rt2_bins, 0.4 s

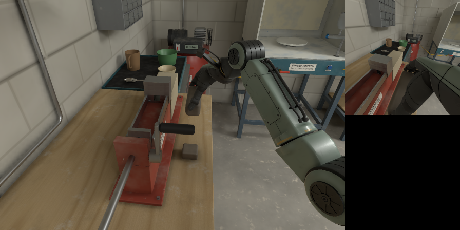R 642 388 198, 1 50 -86, 100 -1 0, 115, tips 20 -21 143, 27 133 145, 5 133 147, -16 132 143. Camera -37 362 565, 83 12 -55, 14 -99 -1

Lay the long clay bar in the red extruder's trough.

0 95 166 155 128 128 128 0 128 127 128 128 128 128 128 128 128 128 128 128
